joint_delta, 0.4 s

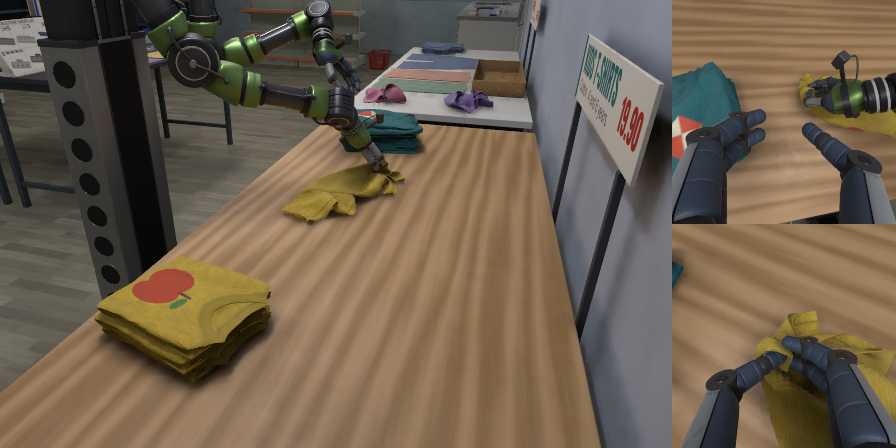R joints -32 22 53 52 -52 54, 587 169 36, 51 29 -81, 50 -87 0, 0, tips 0 -5 140, 12 6 144, -12 7 144. L joints 30 -9 121 57 -108 57, 468 277 211, 58 -14 -80, -19 -98 3, 39, tips 0 29 146, 12 -28 147, -12 -28 147. Torso joints 727. Base. Camera 842 -1093 504, -26 86 -45, 96 29 0

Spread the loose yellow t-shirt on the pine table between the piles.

R500501499501500499531t500478505i500520502m500519502 L500500500500500500501t500501500i500499500m500500500 B500500500
